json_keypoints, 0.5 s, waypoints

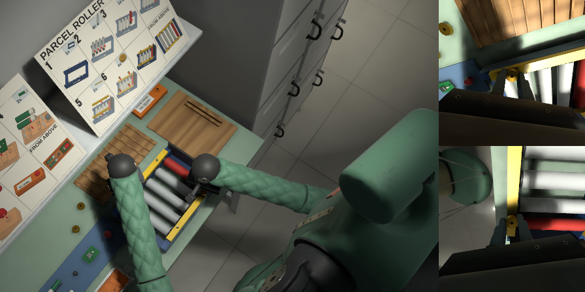R 505 27 82, 0 -1 -100, 93 37 0, 23. L 689 199 84, 1 0 -100, -39 -92 0, 23. Base. Camera 129 505 1742, 25 -35 -90, -75 -66 5
{"right": {"points": [504.3, 28.5, 202.1, 484.6, 19.2, 82.1, 524.8, 35.3, 82.1]}, "left": {"points": [688.5, 199.4, 203.6, 680.8, 179.1, 83.7, 697.6, 218.9, 83.6]}, "base": [0.0, 0.0, 0.000]}

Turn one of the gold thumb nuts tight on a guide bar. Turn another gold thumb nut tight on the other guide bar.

{"right": {"points": [504.5, 28.7, 203.3, 486.1, 6.8, 83.2, 524.1, 50.9, 83.4]}, "left": {"points": [690.5, 199.1, 204.0, 693.1, 171.0, 83.8, 688.6, 229.0, 84.2]}, "base": [0.0, 0.1, 0.000]}
